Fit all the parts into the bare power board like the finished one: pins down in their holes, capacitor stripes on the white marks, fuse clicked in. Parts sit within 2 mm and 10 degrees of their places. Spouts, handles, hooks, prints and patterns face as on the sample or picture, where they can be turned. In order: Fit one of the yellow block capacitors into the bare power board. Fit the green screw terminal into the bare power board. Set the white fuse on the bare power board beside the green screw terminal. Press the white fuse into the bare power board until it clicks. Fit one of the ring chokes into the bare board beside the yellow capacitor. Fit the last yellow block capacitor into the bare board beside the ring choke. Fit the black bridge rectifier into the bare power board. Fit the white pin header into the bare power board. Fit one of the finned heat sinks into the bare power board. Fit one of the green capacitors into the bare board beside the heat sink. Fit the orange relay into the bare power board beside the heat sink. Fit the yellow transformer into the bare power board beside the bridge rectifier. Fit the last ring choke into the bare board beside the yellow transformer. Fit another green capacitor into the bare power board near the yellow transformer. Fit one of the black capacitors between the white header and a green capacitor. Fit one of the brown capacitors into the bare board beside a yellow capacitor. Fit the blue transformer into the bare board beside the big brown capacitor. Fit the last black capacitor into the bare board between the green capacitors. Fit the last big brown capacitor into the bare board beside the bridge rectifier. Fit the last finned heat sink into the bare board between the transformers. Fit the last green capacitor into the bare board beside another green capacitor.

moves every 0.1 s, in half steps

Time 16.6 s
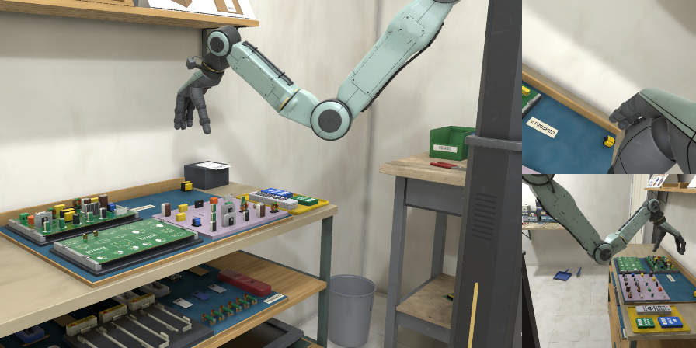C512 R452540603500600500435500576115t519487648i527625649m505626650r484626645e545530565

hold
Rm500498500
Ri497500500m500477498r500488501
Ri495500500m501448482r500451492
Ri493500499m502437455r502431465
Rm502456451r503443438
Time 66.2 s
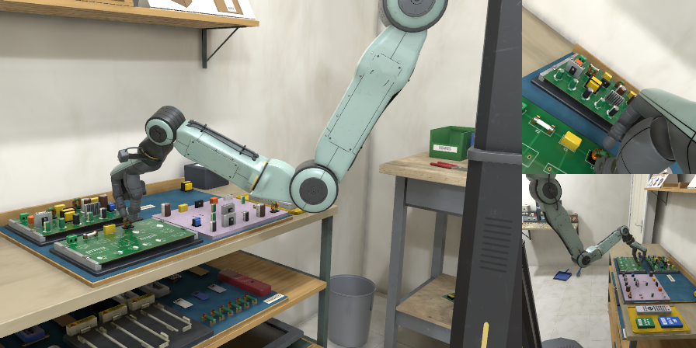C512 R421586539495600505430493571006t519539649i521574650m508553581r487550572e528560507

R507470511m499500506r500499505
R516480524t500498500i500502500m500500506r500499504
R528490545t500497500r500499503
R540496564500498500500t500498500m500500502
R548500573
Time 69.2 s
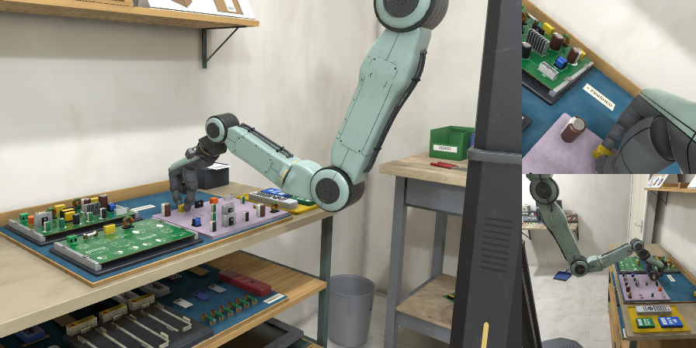C512 R447592586495600504426494567000t519542649i521571651m508552589r487548580e543564521

R500496500t500502499i500497499
R500488500t501506497i501494497m500500498r500500498
R500478498t502510496i502491496m500500496r500500496
R493458485t501510497
R485440468m500500496r500500496
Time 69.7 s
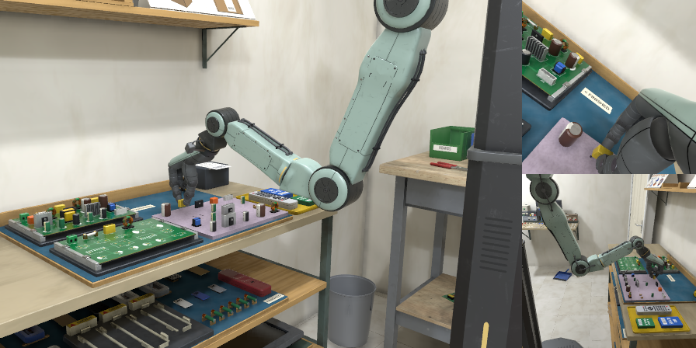C512 R447587585495600504426494567000t519543648i522569650m508552586r487548576e542563521

R473440443m500500496r500500497
R461452422m500500496r500500497
R456472408m500500496r500501497
R455490403
R454504405t502509498m500500496r500501497
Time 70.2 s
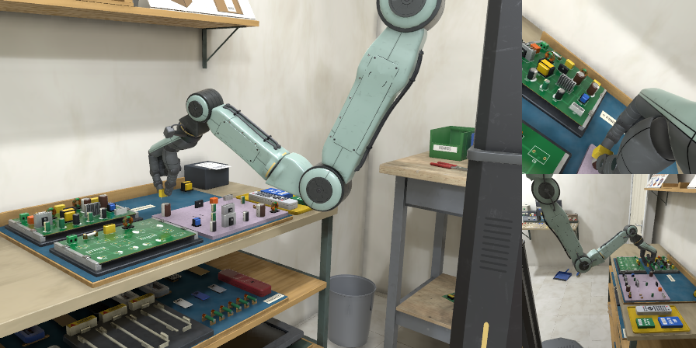C512 R437577564495600504426493567000t519543648i522569650m508553580r487549571e535562516

R460512414
R470512437m500501497r500501497
R480508460
R492504483
R498502496r500501499
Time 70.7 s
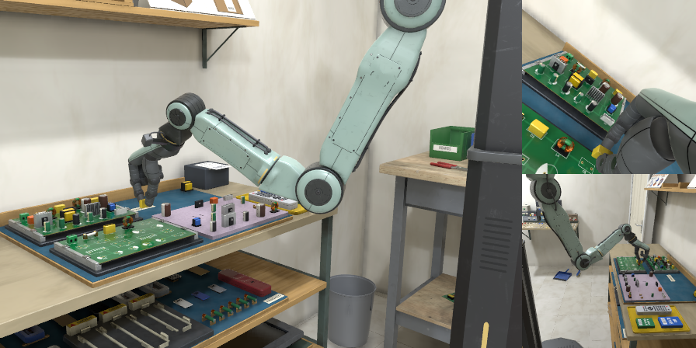C512 R430579549495600504426494567000t519543648i522569650m508554576r487550568e533562511

hold
hold
R502512500500510500500
R502524498500518500500
R502532498500512500500
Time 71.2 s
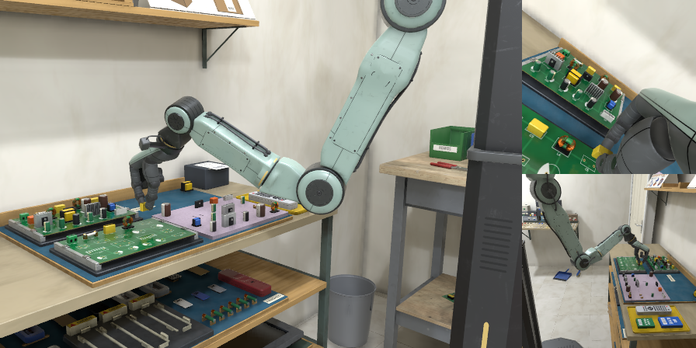C512 R430581549496600504429494570000t519543648i522569650m508554576r487551567e533562510

R500534500
R500528502
R502520500
R502514500
R500512500
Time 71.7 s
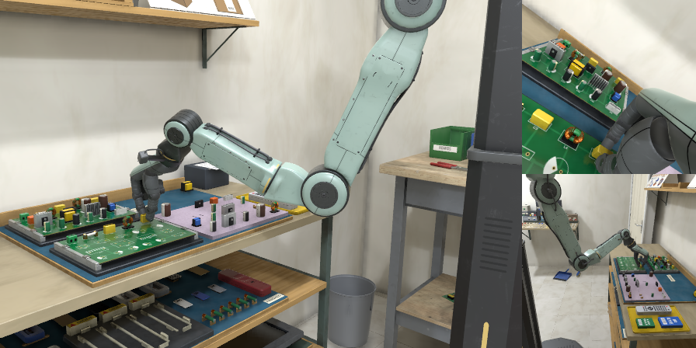C512 R430589549496600504432494573000t520543648i522569650m508554576r487551567e535563510

hold
R500502500
hold
hold
R500502500t501505499i500496499
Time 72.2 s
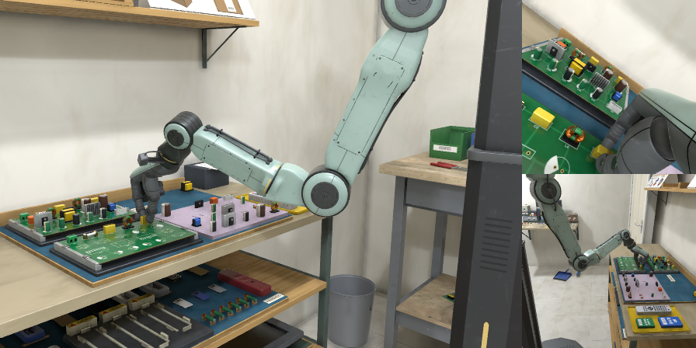C512 R430589549496600504432494573000t520543648i522569650m508554576r487551567e536563510

Rt500501500i500499500
Rt500499500i500501500
hold
R500500500t500499500i500501500
R500496500t500498500i500501500
R500490500t500496500i499503500
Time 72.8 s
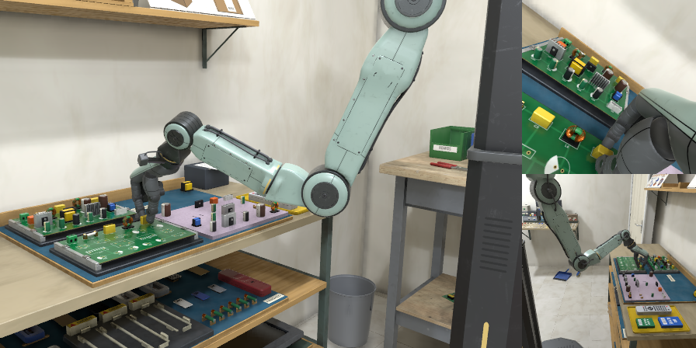C512 R430589549496600504432494573002t519541649i522572650m508554576r487551567e536563510

R500484500t501497500i500502500
R502474502t500497500m500498504r500498505
R507468511i499501500m500499509r500498506
R519474530i499501500m500499508r500500508
R532482549500498500500m500500503r500499507
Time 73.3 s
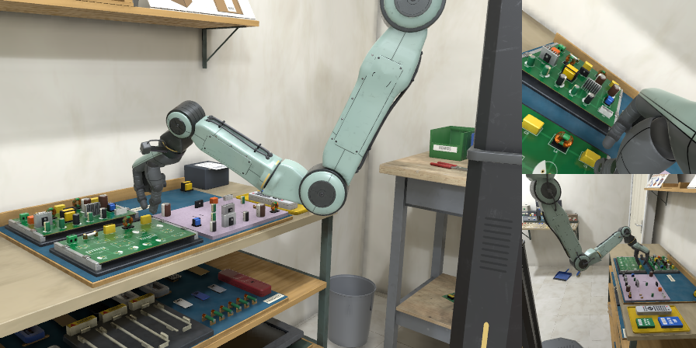C512 R432583552495600504432494573007t519537649i521575650m508552584r487550573e535562511

R544492568500496500500m500500503r500499506
R553498581502496500500
R556500586502496500500m500500503
R556500585500496500500m500500503
R554502585500496500500
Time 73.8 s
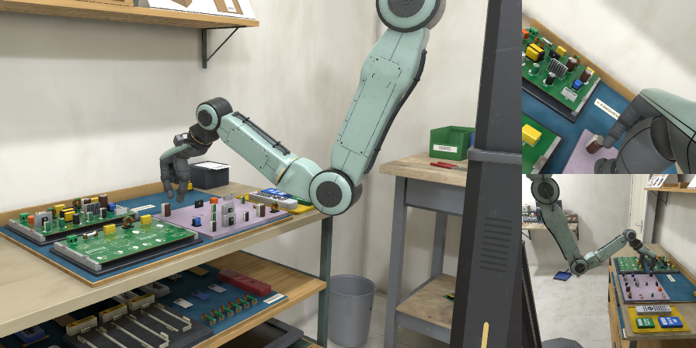C512 R446582573495600505429493570007t519537649i521575650m508552588r487549579e542564517

R554504585502496500500m500501502
R553510581
R549514575502498500500
R537512556
R525508534500498500500
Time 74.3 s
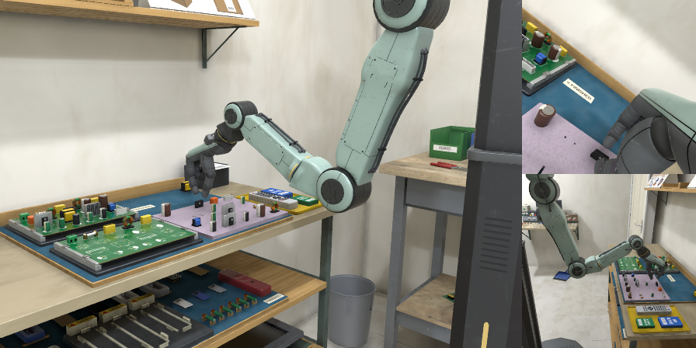C512 R459584594494600505427493568007t519537649i521575650m508553590r487549579e547565523

R511502515
R504500504
hold
hold
R498500500
hold
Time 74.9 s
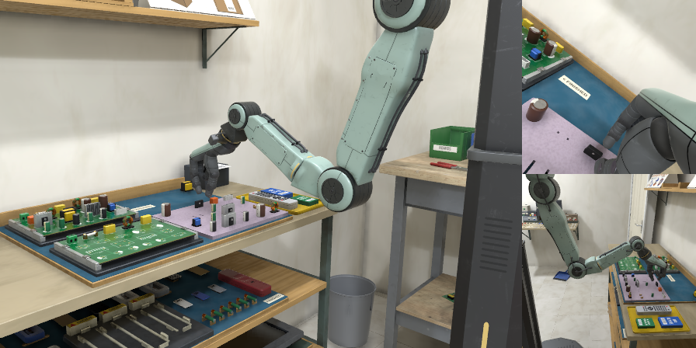C512 R461585596494600505426493567007t519537649i521575650m508553590r487549579e548564523

R494506501
R488514505
R483524507
R486530505
R492526503502498500500
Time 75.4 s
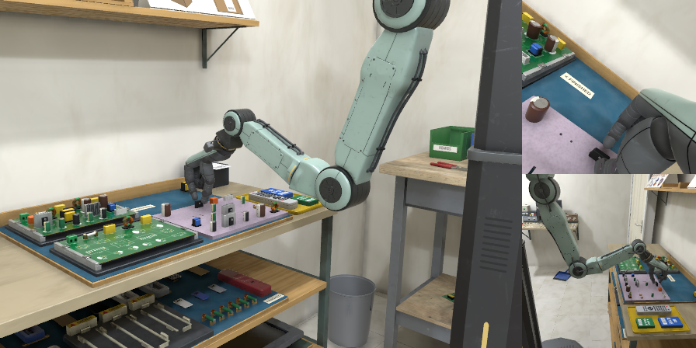C512 R457591597495600505426493567007t519537649i521575650m508553590r487549579e547564524

R498516502t500502500i500498500
R500508500t500505500i500495500
R500504500
R500502500t500505500i501495500
Rt500504500i501495500
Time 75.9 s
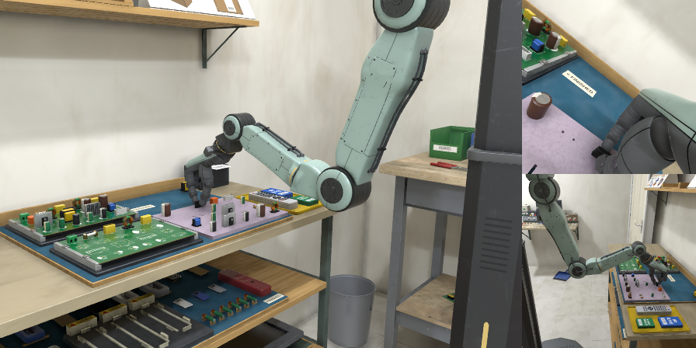C512 R457592597494600506426492566000t519542649i521570650m508553590r487549579e547564523

Rt500504500i501495500
R500496500t500502500
R500488500t500503499i500496499m500500499
R500476498t501507497i501493497m500500496r500500497
R493460485t501511496i501490496
